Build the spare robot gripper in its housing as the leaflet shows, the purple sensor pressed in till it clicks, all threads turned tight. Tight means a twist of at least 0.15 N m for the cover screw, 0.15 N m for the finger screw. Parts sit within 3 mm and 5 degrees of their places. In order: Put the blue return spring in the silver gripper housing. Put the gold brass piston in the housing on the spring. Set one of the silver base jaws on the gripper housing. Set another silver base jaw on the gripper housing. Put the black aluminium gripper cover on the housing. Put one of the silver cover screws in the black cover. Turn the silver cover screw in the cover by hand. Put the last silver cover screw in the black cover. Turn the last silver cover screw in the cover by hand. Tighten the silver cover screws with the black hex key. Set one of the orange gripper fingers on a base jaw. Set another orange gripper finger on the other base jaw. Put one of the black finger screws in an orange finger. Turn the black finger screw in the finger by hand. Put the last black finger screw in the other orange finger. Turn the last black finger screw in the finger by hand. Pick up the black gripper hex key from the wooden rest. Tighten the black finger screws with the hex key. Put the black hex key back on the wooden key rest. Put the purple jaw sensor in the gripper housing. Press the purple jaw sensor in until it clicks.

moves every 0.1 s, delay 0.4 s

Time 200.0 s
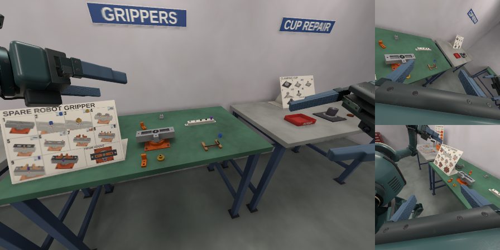C530 R559532297409537519511476597110e636544225 L461519322555531578582465456110e381556263 E491530

hold
R500498500 L500498500
R500493500e500493500 L500493500e500493500
R500486500e500485499 L500486500e500485499
R500480500e500478499 L500479500e500479499
R500475500e500476501 L500475500e500476501
R500474500e500479503 L500474500e501476503
R500480500e500483502 L500480500e501481502
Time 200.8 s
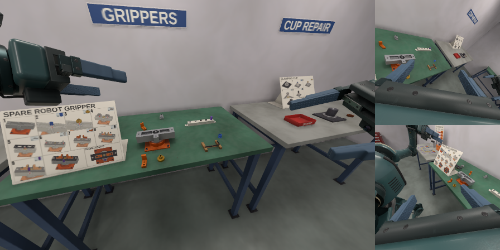C530 R559531297409537519511477597110e636544226 L461519322555531578582465456110e381556263 E491530

R500483500e500484500 L500484500e500484500
R500483500e500484500 L500484500e500484499
R500480500e500481500 L500480500e500481500
R500480500e500479500 L501479500e500480500
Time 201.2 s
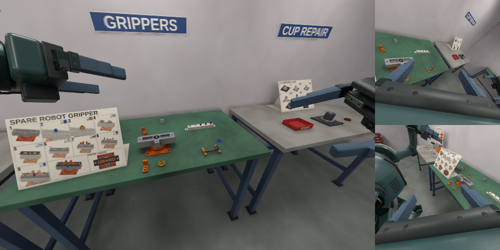C530 R559529297409537519511477597110e636543226 L461517322555531578583465456110e382555264 E491530

R500479500e500478500 L500478500e500478500
R500478500e500478500 L500478500e500478500
R500479500e500478499 L500479500e500479499
R500481500e500478498 L500482500e499480498
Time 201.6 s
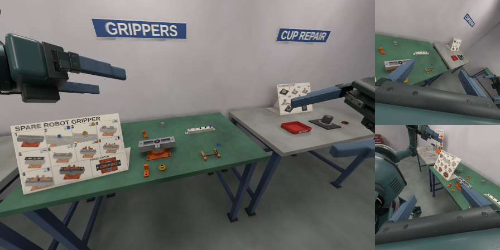C530 R559530297409537519511476597110e637545227 L461517322555531578582465456110e382557264 E491530

R500486500e499480496 L500486500e498484496
R500493500e500490497 L500493500
Re500497498
hold
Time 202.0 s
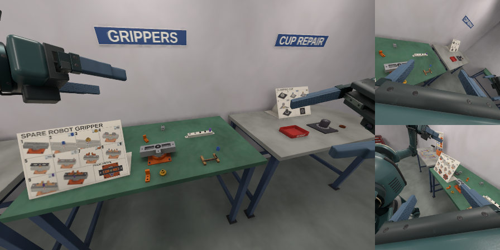C530 R559530297409537519511476597110e636544226 L461518322555531578582465456110e381556263 E491530

hold
hold
hold
E507511
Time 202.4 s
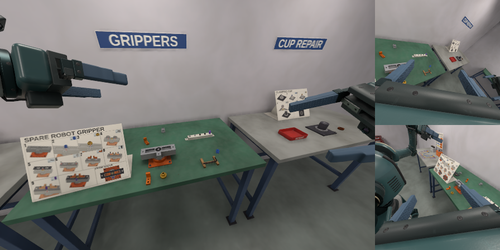C530 R559532297409537520511476597110e636544225 L461520322555531578582465456110e381557263 E491530

E521531
E533550
E535552
E524536
hold
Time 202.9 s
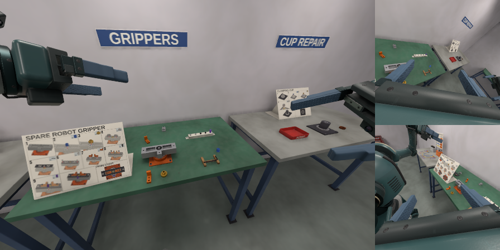C531 R560531296409537521512476596110e636543224 L463519322556531577582465455110e382556265 E492531

hold
hold
hold
hold
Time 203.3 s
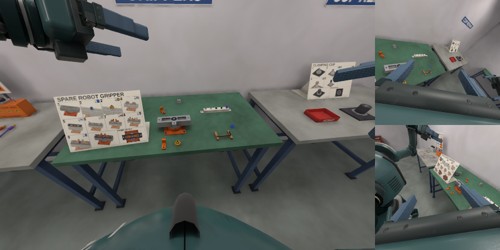C542 R568527289413537533525476594110e635539207 L476514328566531569575465444110e388552282 E500543

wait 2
L498501501500499502500
L494504503501498505500e494496495
L489507505501497508500e491491491
L482511507501496512500e487488486
L474514509501494515500e485484481
L466516511501493518500e482483476
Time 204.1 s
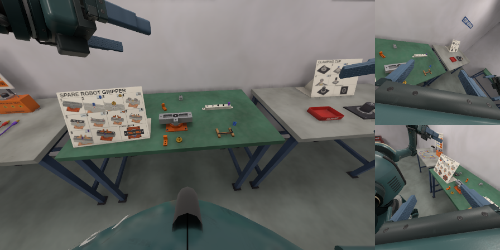C543 R569526289413537533526476594110e635539207 L476514329565532569575466444110e388551282 E500543

L456518511500492520500e481482471
Re499497499 L446519509499490521500e481482464
L436520505497489521500e481485458
L428522500494488520500e483490455
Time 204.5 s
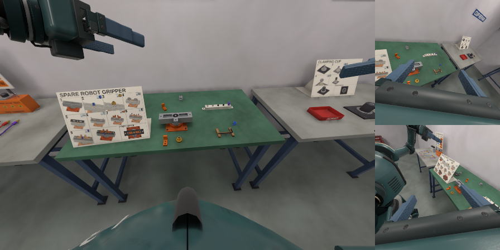C543 R569526289413537533525476594110e635539207 L467520332552542574585483450110e381544274 E500543

L422523493492488518500e486494451
L419526486491489516500e489500447
L420530478489489512500
L425534471488490508500e495512447
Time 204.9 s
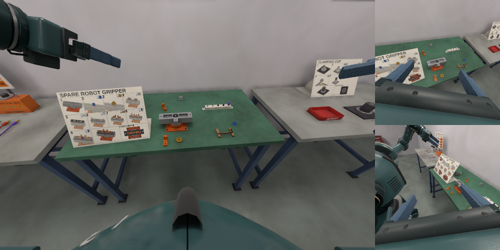C543 R569526289413537533526476594110e635538206 L446527336529554579592507461110e375539261 E500543

L432538465487492504500
L443541462487495501500
Re501500500 L454544462488497497500e507536464
L466546464490499495500e509548474
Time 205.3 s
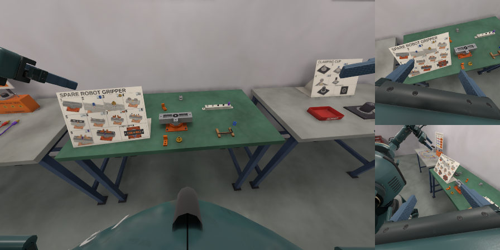C543 R569526289413537533526476594110e635538207 L407540329500570572594525476110e369540233 E500543

L475554465490501492500e512554476
L483558467490502490500e515549476
L494544475493503491500e513532483
L501532483496503493500e511522487
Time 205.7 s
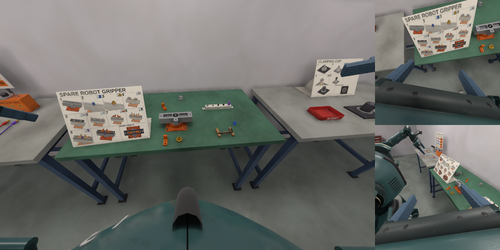C543 R569526289413537533526476594110e635539207 L385555314495580560595522479110e372549215 E500543

L503525488497503494500e510521491
L503517492498503495500e507514496
L502510496e504507498
L501504498
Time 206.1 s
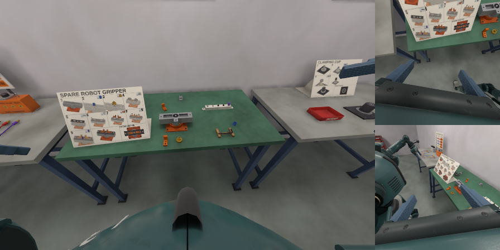C543 R569526289413537533525476594110e635539207 L379575303506586551596508474110e377563208 E500543

hold
L500500500
hold
hold
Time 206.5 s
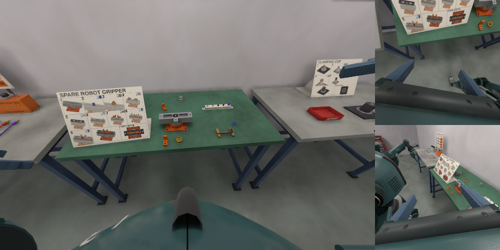C543 R569526289413537533525476594110e635539207 L380584299514587548595500470110e380569205 E500543

R502503503499501500500 L500500500500500499500
R506510510497503499500
R511521520494506497500e503501510
R516533530490509496500e505503517
R520544536488511494500e506504521
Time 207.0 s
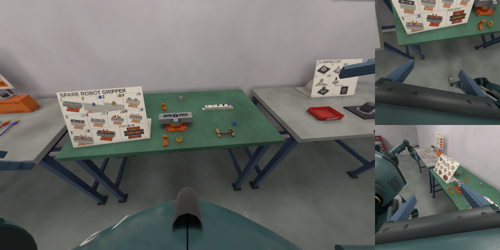C543 R569527289413537533526477594110e635539207 L380584299514587548596500470110e380570205 E500543

R524555539486513491500e506503523
R527564539484515489500e506504525
R528570536484515487500e505504526
R528572531485514485500e504505525 Le500500501
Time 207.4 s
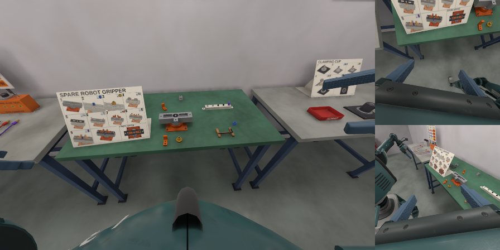C543 R575540301420547537536488593110e637540213 L380584299515587548595500470110e380570205 E500543

R528571525486513484500e504503524
R527564518488512485500e502501521
R524554512491509486500e501502518
R519541507493506488500e500502514
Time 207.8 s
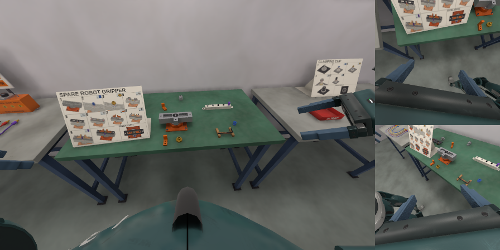C543 R586565315435566539551500586110e638540221 L380583299515587548595500470110e380569205 E500543

R513527504496504491500e500501510
R507513502498503495500e500500504
R502504500e500500501
Re500500500
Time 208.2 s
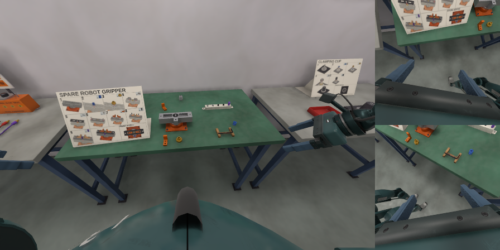C543 R597592322458585534564501577110e639542232 L380583299515587548595500470110e380570206 E500543

hold
hold
B501501500
B506504501
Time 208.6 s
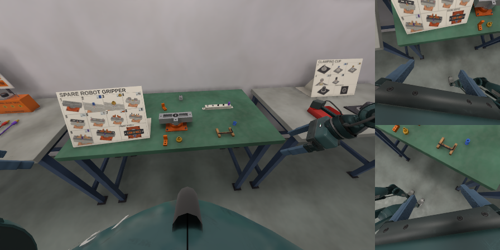C543 R599596322463587533566500575110e639542233 L380583299515587548595500470110e380570206 E500543

B515508502
B523512504
B531517505
B537521506
B543524506
B549527507
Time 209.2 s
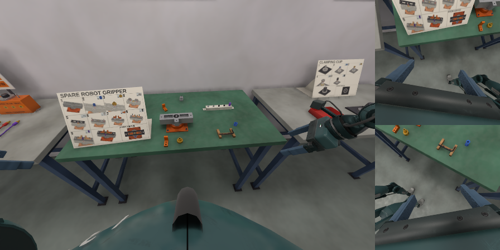C543 R599596323463587533566500575110e638542235 L380583299515587548596500470110e379570207 E500543

R500500501 B554530508
B557532509
B559533509
B560533509
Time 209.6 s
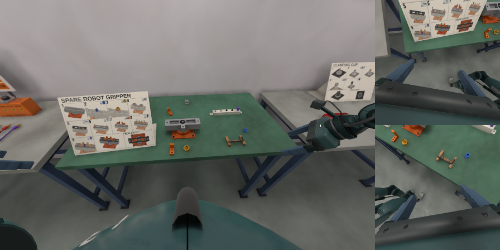C543 R599596322463587533566500575110e637542237 L380583299515587548596500470110e378570208 E500543

B561534509
B560534509
B558532509
B555530508
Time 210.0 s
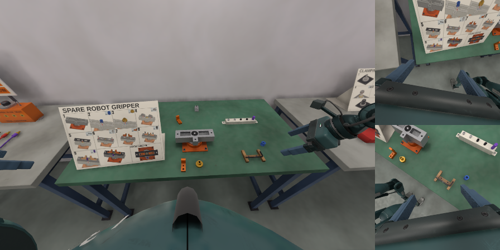C543 R599596322463587533566500575110e637542237 L380583299515587548595500470110e378570209 E500543

B551529508
B546526507
B541523506
B535519505
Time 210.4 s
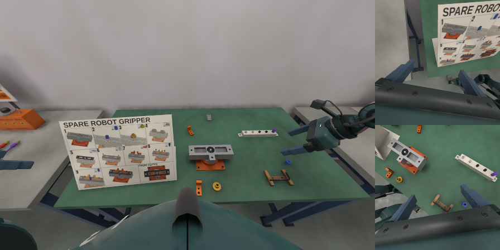C543 R599596322463587533566500575110e638542236 L380584299515587548595500470110e378570208 E500543

B527515504
B519510503
B511506502
hold
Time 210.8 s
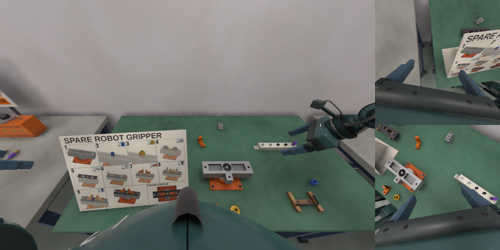C543 R599596322463587533566500575110e639542233 L380584298515587548595500470110e380570205 E500543

hold
R505503497500502500479
R511506494500504500460
R519512490500507500463
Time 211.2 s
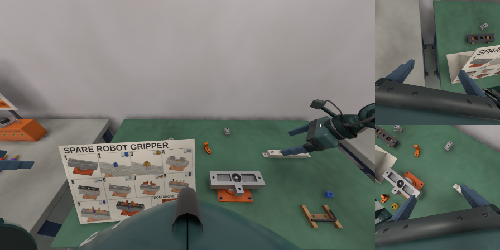C543 R599596322463587533566500575110e639542233 L380583298515587547595500470110e380570205 E500543

R527516486500509500460
R534521482500512500460
R539523480500514500462
R541524478500515500500
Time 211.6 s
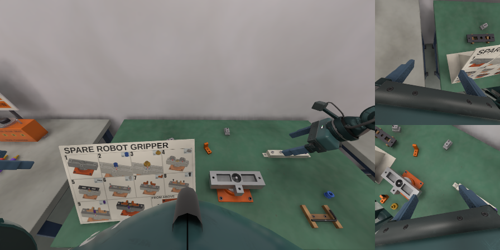C543 R602598321464587534569500572092e639542229 L380583299515587548595500470110e380570205 E500543

R541524478500515500500
R540525478500514500500e496499481
R541525478500514500500e496502484
R541524479500515500500
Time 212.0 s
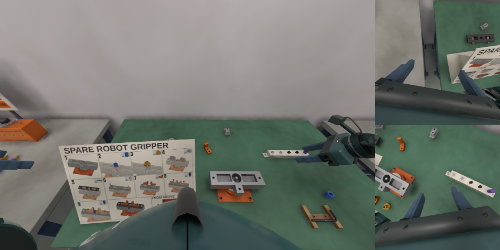C543 R617607313471587541582500558056e638539218 L380583299515587548595500470110e380570206 E500543

R541525478500515500500
R537525480500514499500
R533526482499514499500
R525524486500512500500
